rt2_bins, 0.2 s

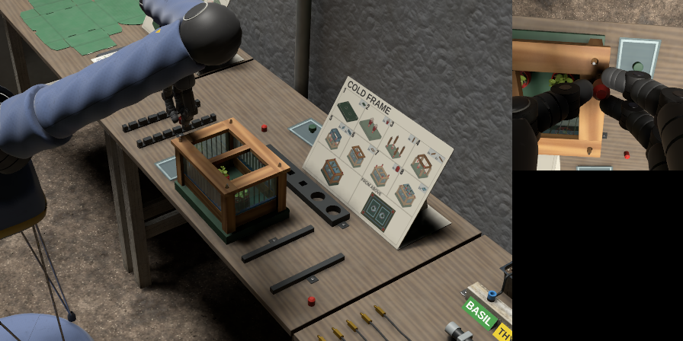R 566 -152 1025, 1 0 -100, -1 100 0, 6, tips 0 -15 177, 15 13 178, -15 13 178. Base. Camera -245 -1785 2237, 43 67 -61, 84 -54 -1

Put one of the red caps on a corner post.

0 125 126 120 128 128 128 255 128 128 128 128 128 128 128 128 128 128 128 128
